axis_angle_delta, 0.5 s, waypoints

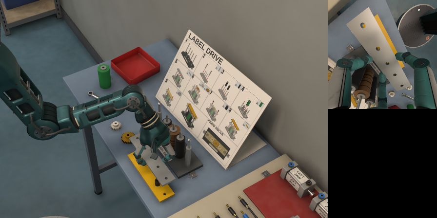R 436 -194 98, 0 0 -100, -44 90 0, 57, tips 0 -34 152, 37 22 153, -29 17 151. Base. Camera -37 -922 1263, 39 56 -74, 82 -57 1

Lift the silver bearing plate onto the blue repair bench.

position: -0.9 -0.3 -5.3; rotation: -0.03 0.08 1.00 0.5; gripper: 4.3; thumb: 0.0 0.3 -0.1; index: -1.3 -0.8 -0.3; middle: 0.5 -0.3 -0.2
base: 0.0 0.0 0.0
